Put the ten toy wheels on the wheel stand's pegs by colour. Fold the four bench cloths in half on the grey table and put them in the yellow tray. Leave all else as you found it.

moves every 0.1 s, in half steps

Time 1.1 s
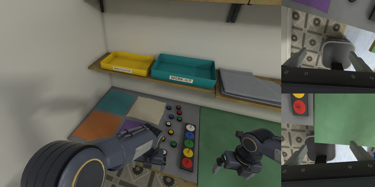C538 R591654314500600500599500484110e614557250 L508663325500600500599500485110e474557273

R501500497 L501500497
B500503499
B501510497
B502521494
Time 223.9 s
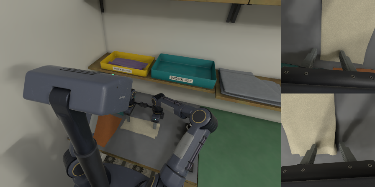C538 R528701416500600500532500595057e567617353 L482701432500600500468500405058e448597376

R499502498 L499502498
L499502498
R499502498 L499502498
R499502498 L499504498
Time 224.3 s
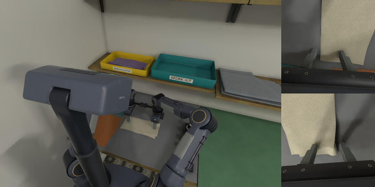C538 R528701416500600500532500595057e567617353 L482702432500600500468500405058e448597377

R499502498
R500502500 L499502498
R499502498 L498502496
R498502496 L498504496
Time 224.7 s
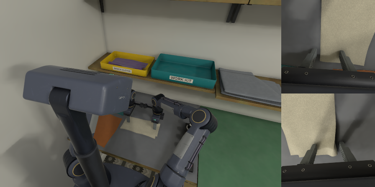C538 R528702416500600500532500595057e567618353 L482702432500600500468500405058e448598377

R497500493 L497504493
R496502491 L497504488
R495502487 L496502484
R494500485 L494502485
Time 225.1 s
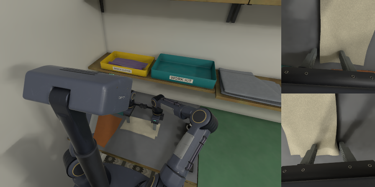C538 R527702415500600500532500595057e567617353 L481702430500600500468500405058e448597376

R496500484 L494502485
R496500486 L494502485
R495500489 L495502487
R496502491 L496502491
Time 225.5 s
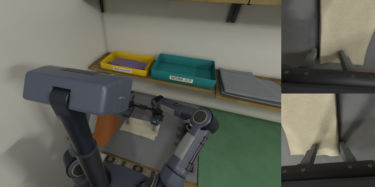C538 R526702412500600500532500595057e568616352 L480702428500600500468500405058e447596375

L497502493
hold
hold
hold
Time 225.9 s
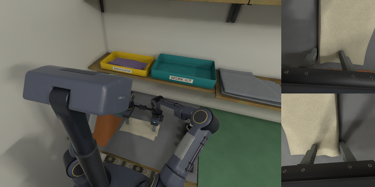C538 R526702412500600500532500595057e568616351 L480702427500600500468500405058e447596375

R498500496496500502500 L499500498494500502500
R498498496491500504497 L498498496489500505500
R500496500487498505500 L499498498489500505500
R499494503487498505490 L500496500489502505492
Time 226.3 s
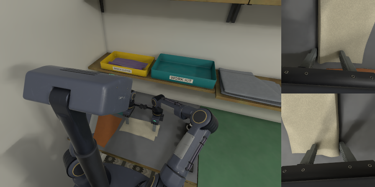C538 R526702412497600493532508595055e568618353 L480702427497600493468492406058e448597377

R499496503491500504490 L501496502488500503500
R502498504492500501496 L500498504492500501486
R502498506494500500500 L500498504496500502500
R500498506498500501490 L502498506498500501495
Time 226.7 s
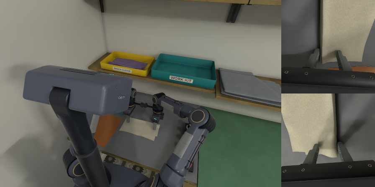C538 R527702413496599487531514594047e567620356 L480702428496599488468487406039e449599379

R502500506 L502500506498500501500
R502500506
L501500502502500499500
R499500498504500498500 L500500500506500498500
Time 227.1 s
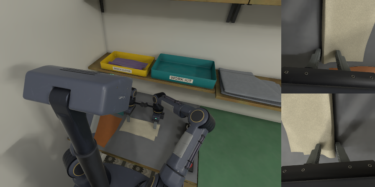C538 R527702414496599488531513594037e567621356 L481702429496599488468487406038e450600380

R499500498509500496500 L500500500509500496500
R499500498512500497500 L499500498512500497500
R499502498516500496500 L499502498516500496500
R499502498517500493500 L499502498515500494500
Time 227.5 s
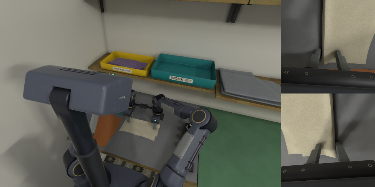C538 R527702414499600497532503595037e567618354 L481703429499600497467497406039e448598377

L497500499509500496500
hold
hold
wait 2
R500502500501502502493 L500502500502500499495
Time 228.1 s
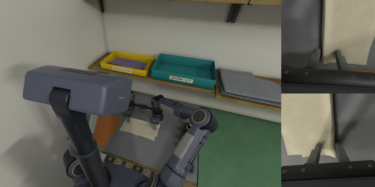C538 R527702414500600500532500595037e567616352 L481702429500600500467500405039e448597376

R501502502501502502490 L498502501502500499489
R502502504 L499502503
R502502504500500500490 L502502504500500500491
R502502504502500499490 L502502504
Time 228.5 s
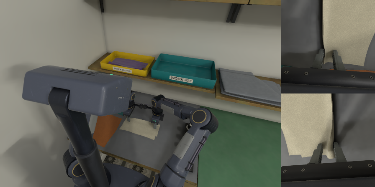C538 R527702414500600500532500595028e567617353 L481702430500600500468500405022e448597376

R502502504502500499490 L501502502502500499493
R502502504500500500490 L501502502
R502502504500500500490 L501502502500500500494
R502500504502500499490 L501502502
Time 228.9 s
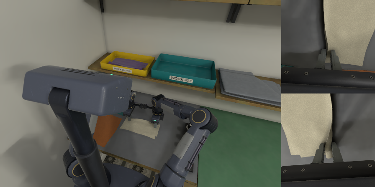C538 R527702415500600500532500595018e567617353 L481702430500600501468500405012e448597376

R502500504 L501502502500500500496
hold
R501500502500500500493 L500502500
R502500504500500500494 L501502502
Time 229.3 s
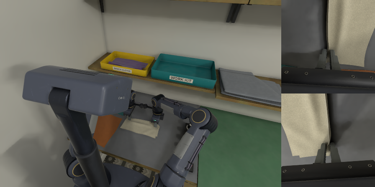C538 R528702416500600500532500595011e567617353 L481702431500600500468500405008e448597376

R502500504500500500494 L501502502
R501500502500500500495 L501502502
R500500500500500500495
hold
